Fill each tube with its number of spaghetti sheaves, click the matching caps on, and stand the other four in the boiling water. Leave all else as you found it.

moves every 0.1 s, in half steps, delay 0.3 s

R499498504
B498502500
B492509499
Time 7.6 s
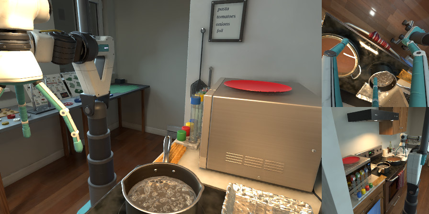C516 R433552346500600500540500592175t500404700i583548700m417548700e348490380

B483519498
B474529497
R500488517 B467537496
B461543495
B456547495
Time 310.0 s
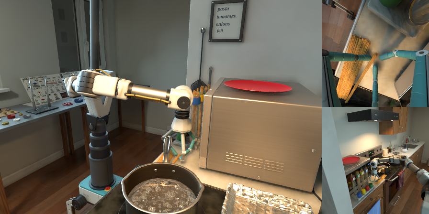C516 R523618445500600500589500455025t500481668i516510668m484509668e434534444

R499498502
Rt500499500
hold
Rt500505500i496497500m504498500
Rt500505500
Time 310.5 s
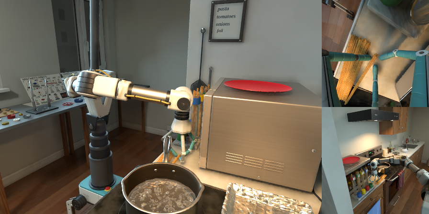C516 R523619445500600500589500455025t500481667i516510668m484509668e434534444

Rt500505500i496497500m504497500
Rt500505500i495498500m504497500
Rt500499500i495497500m504497500
Rt500499500i495497500m500500499
Ri495496499m499500499
Ri495496499m498501500
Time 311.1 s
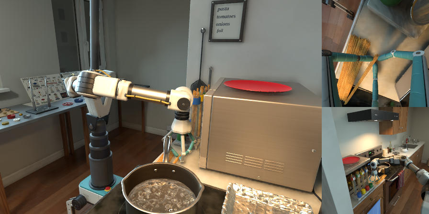C516 R523619445500600500589500455012t500487668i510507668m489507668e434534444

Rt500502499i498498498m503498499
Rt500505497i497497496m506497497
hold
R499496504i498496498m503498499
Rm501498501
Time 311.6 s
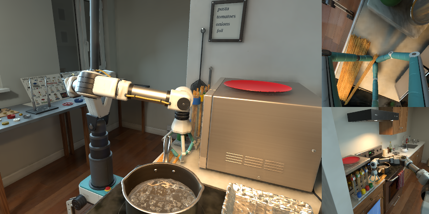C516 R523619445500600500589500455009t500486667i505505668m490506667e434534444

hold
hold
Ri497496498m502498499
Rt500505498i496496497m503497497
Rt500509495i491493493m508494494
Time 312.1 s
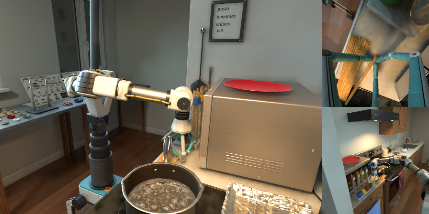C516 R523619445500600500589500455006t500487666i505505667m493505666e434534444

Rt500513492i487490490m512492491
Rt500512493
Rt500508497i490491492m510492493
Rt500508497i489490491m511492492
Rt500509497m512491491
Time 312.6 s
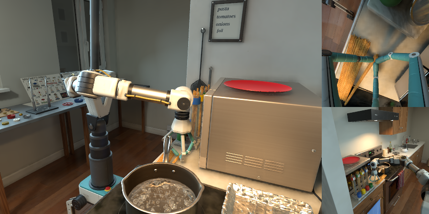C516 R523619445500600500589500455003t500490663i503505667m494505666e434534445

hold
hold
R499496502
R499494502
R499488502
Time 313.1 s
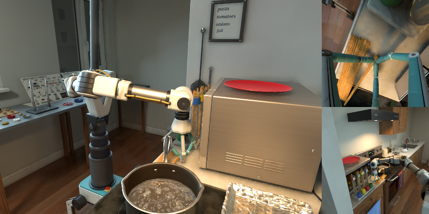C516 R523619445500600500589500455003t500491663i503505667m494505667e434534444

R497482503t500509496i488490489
R492472512
R487464521
R488468519
hold
hold
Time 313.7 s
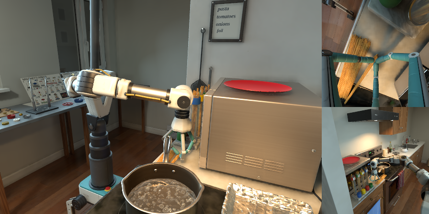C516 R523616446500600500589500455003t500491663i503505667m494505667e433532444

hold
R499498504
hold
hold
R495488509
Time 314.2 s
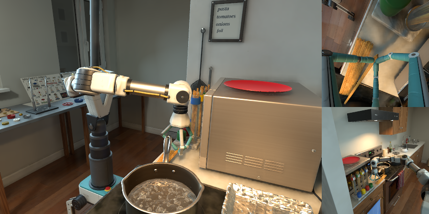C516 R521613447500600500589500455003t500491663i503505667m494505667e432531444

R491476516
R484460524
R478450531e482472498
R472438535501502498500
R463428539502504494500
R450410545505512485500
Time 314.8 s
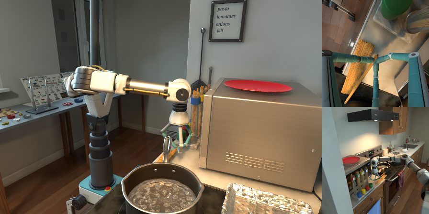C516 R520610450500600500589500455003t500491663i503505667m494505667e430528444

R437394547506520475500
R429378553507530463500e367470463
R425368558509534457500e353474467
R428362563510538453500e351484473
R433360567511538451500e367488484
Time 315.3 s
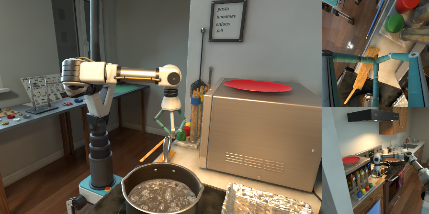C516 R512593457510600501585492448003t500491663i503505667m494505667e414521439

R443358568511538451500e383492491
R451358571511538451500e398490498
R463358572512538449500
R472358575514540450500
R486358577512540449500
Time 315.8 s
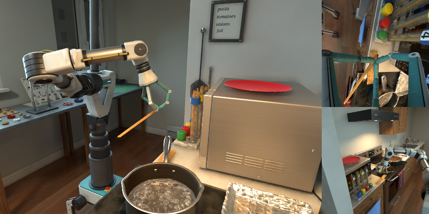C516 R500565470543590501562471427003t500491663i503505667m494505667e387517436

R500360580511540451500e480450523
R519364581511538451500e508440530
R536368580511538451500e530432537
R557376581512538449500
R574384580512540449500e578422554
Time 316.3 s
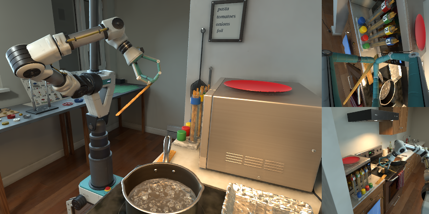C516 R498535484571570491527461412003t500491663i503505667m494505667e381508440

R591394579510540447500e596418568
R604406576510540447500e608416582
R618418572510540447500e615416601
R627428571510538449500
R635440565510538449500
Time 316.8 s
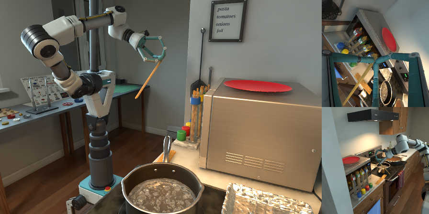C516 R513510498586543473488466407003t500491663i503505667m494505667e397490453

R640452561510538449500
R637462551509536450500
R627470544508532454500
R604480530505526464500
R578486518505520472500
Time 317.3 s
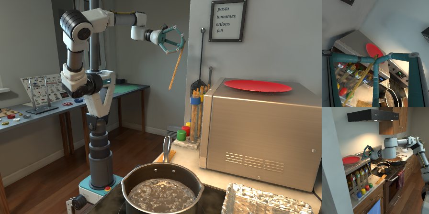C516 R540495509586516451453483413003t500491663i503505667m494505667e424478479

R546492508502512482500
hold
R503496503
hold
hold
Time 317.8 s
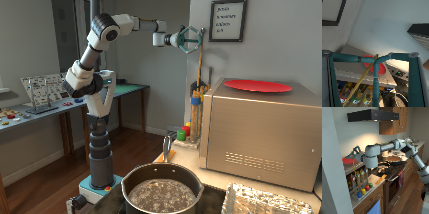C516 R558491513578500438438499422003t500491663i503505667m494505667e439480494

hold
hold
hold
hold
R500498506
hold
